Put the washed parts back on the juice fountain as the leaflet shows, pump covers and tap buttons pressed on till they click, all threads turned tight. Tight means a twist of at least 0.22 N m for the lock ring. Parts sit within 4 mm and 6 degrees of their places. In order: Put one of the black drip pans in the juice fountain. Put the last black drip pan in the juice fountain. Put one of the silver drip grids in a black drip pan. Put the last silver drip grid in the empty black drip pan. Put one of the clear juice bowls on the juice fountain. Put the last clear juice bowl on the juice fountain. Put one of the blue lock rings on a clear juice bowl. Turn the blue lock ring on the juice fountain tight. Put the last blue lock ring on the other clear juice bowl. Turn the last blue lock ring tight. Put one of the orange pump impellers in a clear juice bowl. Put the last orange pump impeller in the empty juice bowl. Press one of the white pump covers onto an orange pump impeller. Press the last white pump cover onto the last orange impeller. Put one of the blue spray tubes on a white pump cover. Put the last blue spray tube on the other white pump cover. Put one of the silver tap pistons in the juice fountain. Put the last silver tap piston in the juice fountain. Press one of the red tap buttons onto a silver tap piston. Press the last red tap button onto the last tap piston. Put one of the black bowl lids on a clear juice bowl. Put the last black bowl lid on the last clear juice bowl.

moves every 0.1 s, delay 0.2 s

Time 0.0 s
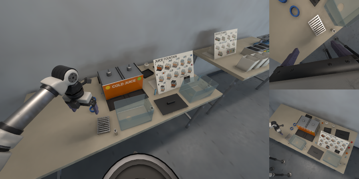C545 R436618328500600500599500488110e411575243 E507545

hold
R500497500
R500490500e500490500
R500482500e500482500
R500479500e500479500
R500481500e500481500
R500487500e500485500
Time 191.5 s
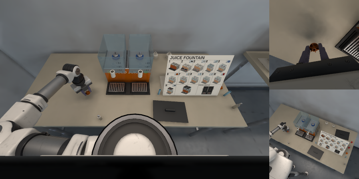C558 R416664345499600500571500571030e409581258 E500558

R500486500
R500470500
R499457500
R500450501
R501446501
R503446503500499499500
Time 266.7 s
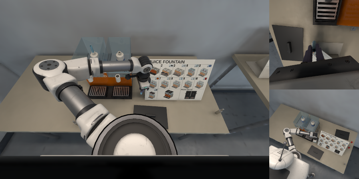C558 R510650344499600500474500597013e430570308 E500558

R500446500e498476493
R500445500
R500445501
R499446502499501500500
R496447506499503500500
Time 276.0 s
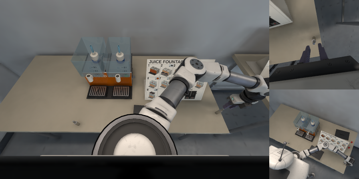C558 R642656315500600501600500500028e554581321 E500558

R499526500
R500522500
R500513500
hold
hold
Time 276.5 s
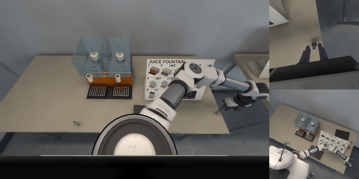C558 R642666315500600501600500500028e554586320 E500558

R500500500500500500472
hold
hold
hold
hold
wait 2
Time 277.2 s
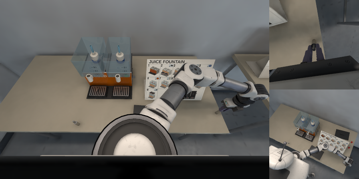C558 R642667315500600501600500500009e555587320 E500558

hold
R500486500
R499471501
R498458502
R494453503
R479461510e477483517
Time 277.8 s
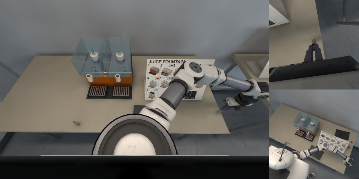C558 R641661315500600501600500500009e554583321 E500558

R463475518e463489524
R455484522
R453486523
R452487523
R452488523
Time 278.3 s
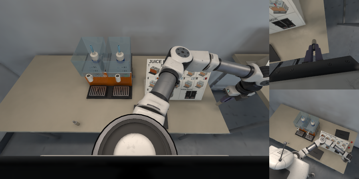C558 R628643322500600501600500500009e539574331 E500558

R452489523
R453488523
R454487523
R456488521
R464491517
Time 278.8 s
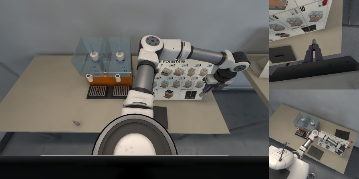C558 R602636334500600501600500500009e512569339 E500558

R475494513
R487497507
hold
hold
hold
